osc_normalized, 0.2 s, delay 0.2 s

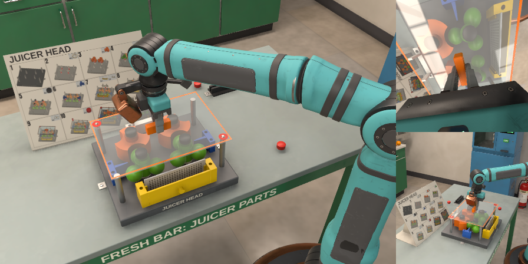R 512 304 166, 0 0 -100, -100 4 0, 18. Base. Camera -253 559 884, 66 -32 -68, -45 -89 -1

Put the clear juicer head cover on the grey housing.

[0.000, 0.000, -0.028, 0.000, 0.000, 0.000, 1.00, 0.000, 0.000, 0.000]
